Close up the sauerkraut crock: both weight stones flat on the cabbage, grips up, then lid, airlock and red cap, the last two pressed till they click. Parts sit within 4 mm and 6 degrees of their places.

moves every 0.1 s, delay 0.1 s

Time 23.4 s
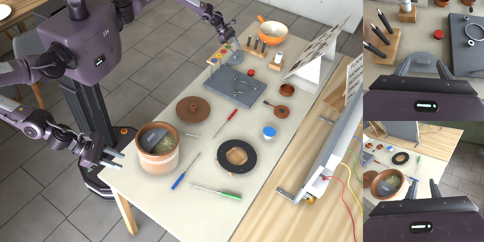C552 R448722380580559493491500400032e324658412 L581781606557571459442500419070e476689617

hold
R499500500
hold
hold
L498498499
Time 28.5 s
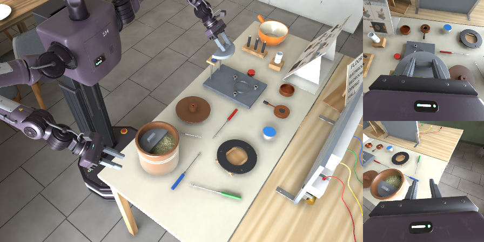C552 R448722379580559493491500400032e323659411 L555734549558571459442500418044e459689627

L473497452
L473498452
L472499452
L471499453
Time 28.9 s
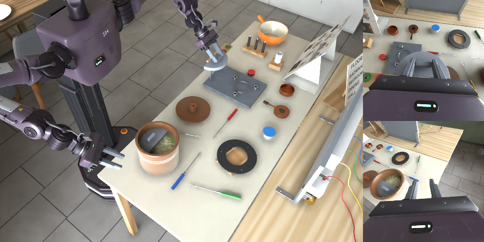C552 R448722379580559493491500400032e323659411 L543734527558571459442500418044e469686622

L471499453
L472499453e541487462
L472500453e542485454
L472500453e539484447
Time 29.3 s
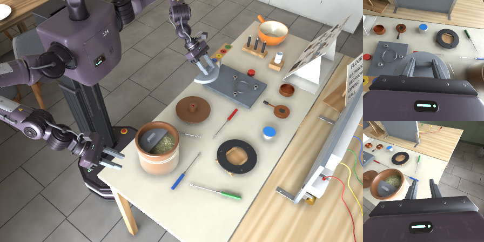C552 R448722379580559493491500400032e323659412 L533734509557571459442500418044e486682609

L470501452e535481440
L471500453e529480435
L471500453e522482430
L470502453e512475428
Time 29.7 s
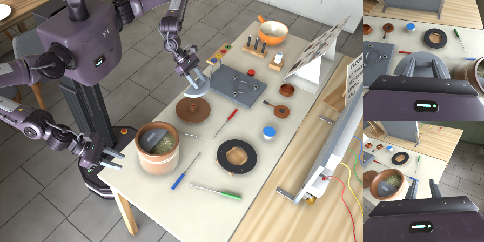C552 R448722379580559493491500400032e323659412 L519735485558571459442500418044e501674583

L470502454e501466427
L470501455e490462428
L470501455e482468431
L470502455e477477436
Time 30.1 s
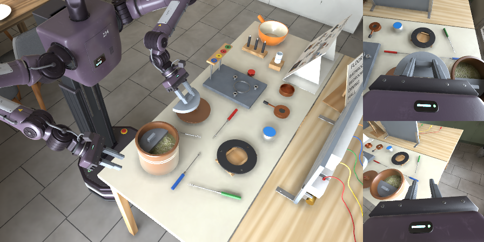C552 R448722379580559493491500400032e323659412 L507737464558571459442500418044e502661551

L471503455e476489441
L471504455e473494445
L470504456499501500500e469496449
L471504457e469503453
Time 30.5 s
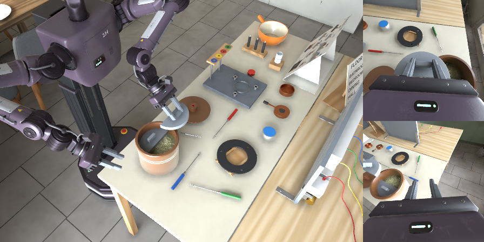C552 R448722379580559493491500400032e323659412 L494739443558571460442500418044e491654524

L473505460e472510459
L478507469
L485506479
L492503491
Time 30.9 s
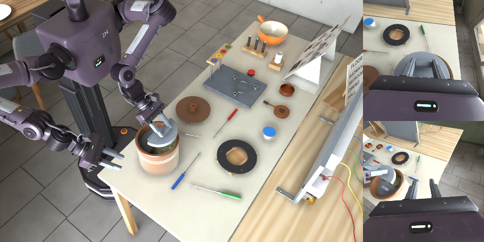C552 R447722379580559493491500400032e323659412 L483742425558571459442500419044e479656507

L497500499
hold
L500498502
hold
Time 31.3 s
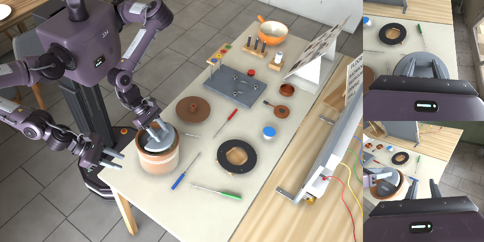C552 R448722379580559493491500400032e323659412 L481744422557571459442500419044e477658504

hold
hold
hold
L500498503
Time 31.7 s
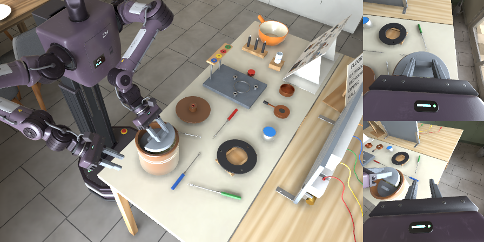C552 R448722379580559493491500400032e323659412 L481744422557571459442500419044e477658504

L500498504
hold
hold
hold
L500502501500499499500
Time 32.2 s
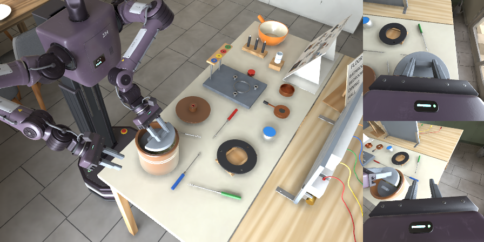C552 R448722379580559493491500400032e323659412 L481744423557571459442500419044e477658505

L500506501
L499509502
L499509502
L499510502
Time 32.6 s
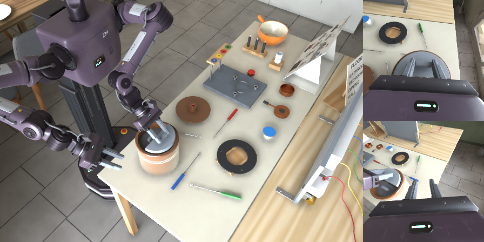C552 R448722379580559493491500400032e323659412 L481747422558570459442500418044e477660503

L499512502
L499514502
L500515501
L499515502
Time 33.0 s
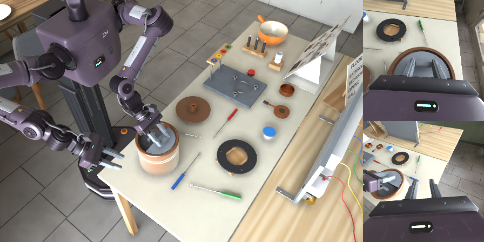C552 R448722379580559493491500400032e323659412 L481754422558570459442500418044e477663502

L499514502e502514497
L499510502e504515498
L500507502e504513499
hold
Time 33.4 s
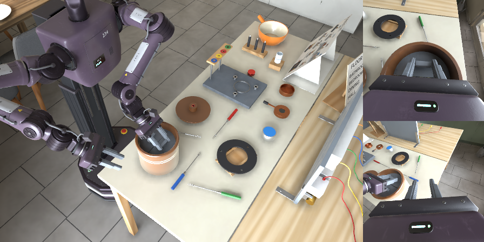C552 R448722379580559493491500400032e323659412 L482760422558570459442500418044e478669501

hold
hold
L499500502500500500519
hold
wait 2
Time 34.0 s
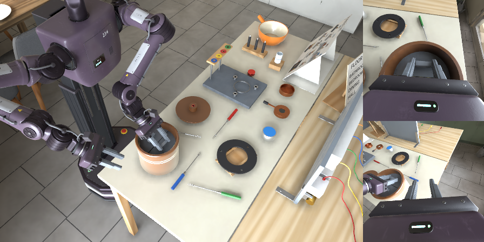C552 R447722379580559493491500400032e323659412 L482760422558570459442500418044e478670501

hold
hold
hold
L500499501
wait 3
L499491501
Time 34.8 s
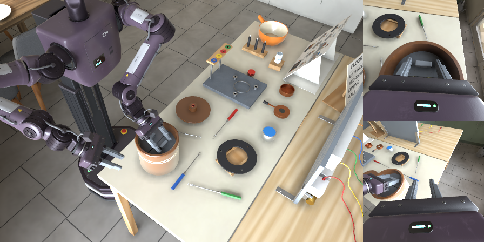C552 R448722379580559493491500400032e323659412 L482761422558570459442500418063e478670501

L499482502
L500475502
L500472502
L500475502
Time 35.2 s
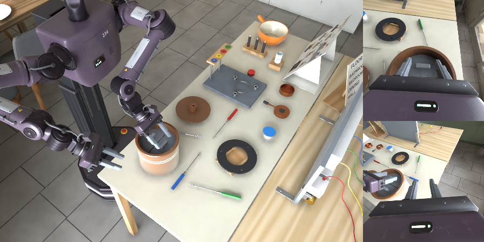C552 R448722379580559493491500400032e323659412 L481752422558570459442500418063e479667502

L500481501
L500490501
L500496501
hold
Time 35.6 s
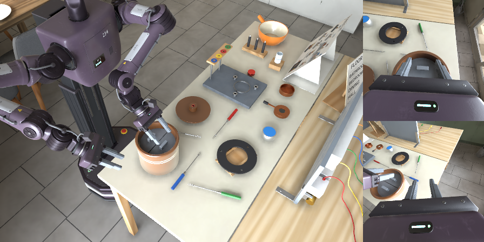C552 R447722379580559493491500400032e323659412 L481746423558570459442500418063e479663504

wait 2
B499503498
B498511494
B495522488
B493534481
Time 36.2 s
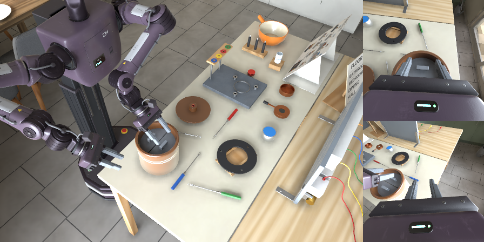C552 R447722380580559493491501400032e323659414 L481746423558570459442500419063e480663505

B491544476
B490552471
B488558468
B488562466
